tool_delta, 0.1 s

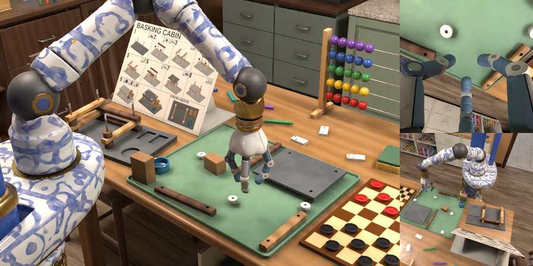R 84 737 1090, -2 100 1, 74 2 -67, 38, tips 0 -27 146, 24 13 146, -23 13 146. Base. Camera 840, -2 48 88, 100 4 0

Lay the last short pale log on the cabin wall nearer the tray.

R497557505498501501500t500500500i499500500m499500500 B500500500
